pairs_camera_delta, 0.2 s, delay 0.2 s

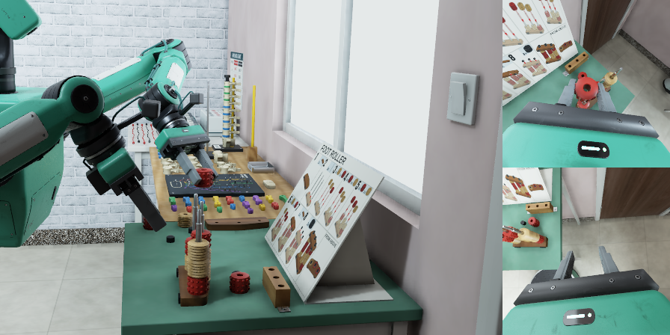R -150 75 948, 50 80 33, 30 20 -93, 49. L -102 18 1330, 52 79 -32, -66 14 -74, 41. Camera 523, 3 -98 -20

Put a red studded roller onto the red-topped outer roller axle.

R: position x=+0 y=+0 z=+0 | L: position x=-17 y=+29 z=+5 rotation rx=+0.1 ry=+0.0 rz=+0.1 grip=-10
